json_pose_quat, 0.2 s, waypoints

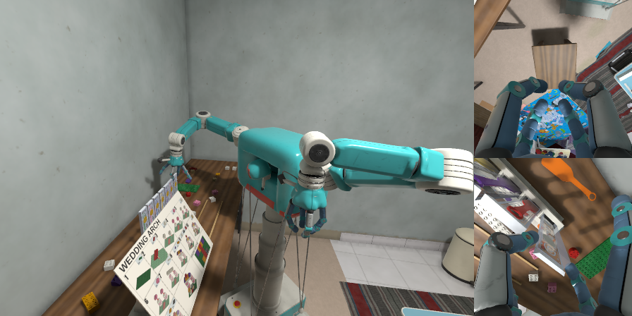R 392 -406 196, 9 -6 -99, -61 -79 -1, 50, tips 0 -32 123, 84 0 117, 0 32 123, -88 0 115. L 285 411 359, 0 0 -100, -62 -79 0, 23, tips 0 18 123, 18 0 123, 0 -18 123, -18 0 123. Base. Camera 680 721 710, -49 -80 -33, -86 51 3
{"right": {"position": [0.392, -0.406, 0.196], "rotation": [0.013, 0.946, -0.321, 0.052], "gripper": 0.050, "thumb": [0.000, -0.032, 0.123], "index": [0.084, 0.000, 0.117], "middle": [0.000, 0.032, 0.123], "ring": [-0.088, 0.000, 0.115]}, "left": {"position": [0.285, 0.411, 0.359], "rotation": [0.002, -0.945, 0.328, 0.001], "gripper": 0.023, "thumb": [0.000, 0.018, 0.123], "index": [0.018, 0.000, 0.123], "middle": [0.000, -0.018, 0.123], "ring": [-0.018, 0.000, 0.123]}, "base": [0.000, 0.000, 0.000]}

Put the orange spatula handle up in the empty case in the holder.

{"right": {"position": [0.391, -0.406, 0.197], "rotation": [0.010, 0.946, -0.321, 0.054], "gripper": 0.052, "thumb": [0.000, -0.033, 0.123], "index": [0.088, 0.000, 0.114], "middle": [0.000, 0.033, 0.123], "ring": [-0.090, 0.000, 0.114]}, "left": {"position": [0.285, 0.412, 0.360], "rotation": [0.002, -0.945, 0.328, 0.000], "gripper": 0.022, "thumb": [0.000, 0.019, 0.123], "index": [0.018, 0.000, 0.124]}, "base": [-0.001, 0.000, 0.000]}
